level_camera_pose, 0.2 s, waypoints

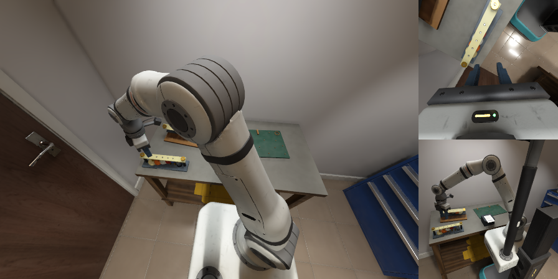R -277 517 358, 0 100 0, 51 0 -86, 38. Base. Head 8 51. Camera 746, 0 77 63, 100 0 0
R431629340500600500551500414038 B500500500 E500500

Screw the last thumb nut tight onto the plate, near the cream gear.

done
